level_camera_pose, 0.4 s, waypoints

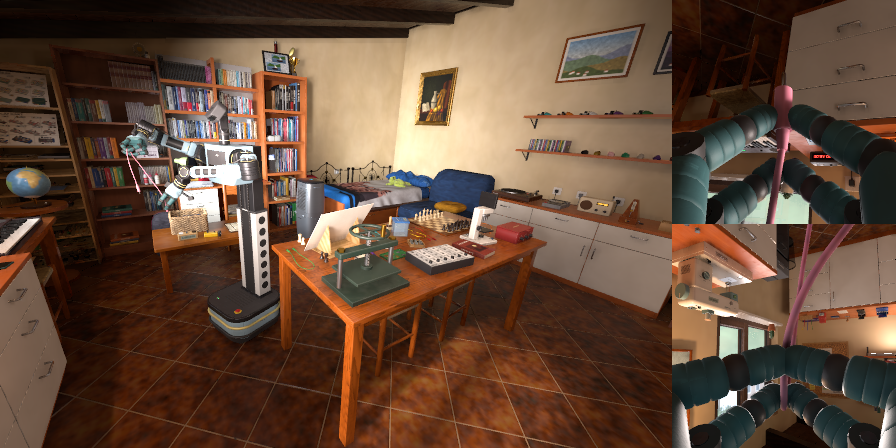R -958 153 1347, 11 50 -86, 99 0 13, 0, tips 19 -4 110, 19 6 109, -19 7 129, -19 -7 129. L -845 401 1356, -65 76 0, 13 11 -99, 4, tips 19 9 131, 19 -11 131, -19 -5 130, -19 5 130. Base. Camera 1457, 1 33 95, 100 -4 0
R260538587511550414599500513000t500500500i500500500m500500500r500500500 L289600589435576500513511401004t500500500i500500500m500500500r500500500 B500500500

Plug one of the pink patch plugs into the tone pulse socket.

R261538587511550414599500513000t500514488i500479478m500496498r500504498 L289600589435576499513510401001t500487494i502523488m500516491r500483491 B507500496
